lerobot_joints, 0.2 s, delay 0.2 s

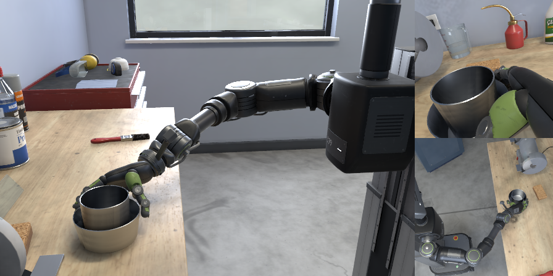R joints 83 22 87 74 53 22 -79, 641 149 42, 11 82 -56, 99 -11 4, 83, tips 16 -16 107, 25 116 100, 6 117 105, -12 117 101, -31 106 84. Torso joints 728. Camera 520 796 435, -10 -93 -35, -99 11 0
{"j1.pos": 83.1, "j2.pos": 21.7, "j3.pos": 87.1, "j4.pos": 74.4, "j5.pos": 52.9, "j6.pos": 21.6, "j7.pos": -78.5, "grip.pos": 100, "thumb_x.pos": 15.7, "thumb_y.pos": -16.3, "thumb_z.pos": 107.0, "index_x.pos": 24.7, "index_y.pos": 116.0, "index_z.pos": 100.3, "middle_x.pos": 6.5, "middle_y.pos": 117.4, "middle_z.pos": 105.0, "ring_x.pos": -11.6, "ring_y.pos": 116.9, "ring_z.pos": 100.5, "little_x.pos": -31.4, "little_y.pos": 106.5, "little_z.pos": 84.3, "t1.pos": 728.0}

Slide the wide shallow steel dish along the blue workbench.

{"j1.pos": 82.9, "j2.pos": 20.7, "j3.pos": 87.2, "j4.pos": 73.7, "j5.pos": 52.2, "j6.pos": 21.8, "j7.pos": -78.0, "grip.pos": 100, "thumb_x.pos": 15.8, "thumb_y.pos": -17.2, "thumb_z.pos": 106.6, "index_x.pos": 24.8, "index_y.pos": 115.7, "index_z.pos": 100.5, "middle_x.pos": 6.4, "middle_y.pos": 117.4, "middle_z.pos": 104.9, "ring_x.pos": -11.6, "ring_y.pos": 116.8, "ring_z.pos": 100.6, "little_x.pos": -32.2, "little_y.pos": 108.9, "little_z.pos": 81.8, "t1.pos": 727.7}
